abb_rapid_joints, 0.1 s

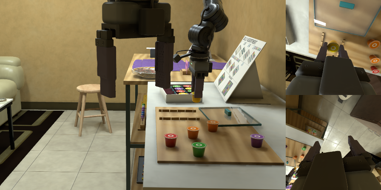R joints 82 24 -107 64 -68 2 131, 578 -213 278, 0 0 -100, 0 -100 0, 94. L joints -19 63 -38 109 -45 -43 156, 145 368 101, -8 5 -100, 84 -53 -10, 39. Torso joints 681. Base. Camera 1000 -517 389, -78 58 -24, 60 80 1
T_ROB_R: MoveAbsJ [81.7,24.5,-106.9,64.3,-68.4,1.9,131.3], vmax, fine, tool0;
T_ROB_R: g_MoveTo 94.0;
T_ROB_L: MoveAbsJ [-19.2,63.4,-37.8,109.1,-44.7,-43.2,155.9], vmax, fine, tool0;
T_ROB_L: g_MoveTo 39.1;
Set_torso [681.3];
Set_base [0.0,0.0,0.0];

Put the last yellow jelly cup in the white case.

T_ROB_L: MoveAbsJ [-27.3,69.1,-39.2,111.0,-33.0,-40.9,152.0], vmax, fine, tool0;
T_ROB_L: g_MoveTo 37.8;
Set_base [-0.1,-0.1,0.0];
